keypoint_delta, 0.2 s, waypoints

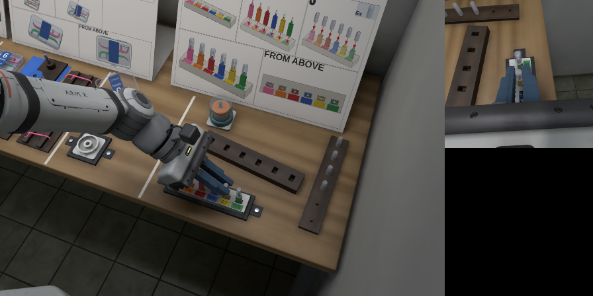R -19 675 348, 69 67 -26, -36 1 -93, 9. Base. Camera 741, -3 84 54, 100 3 0

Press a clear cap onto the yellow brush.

R502507499495502491501502508 B500500500
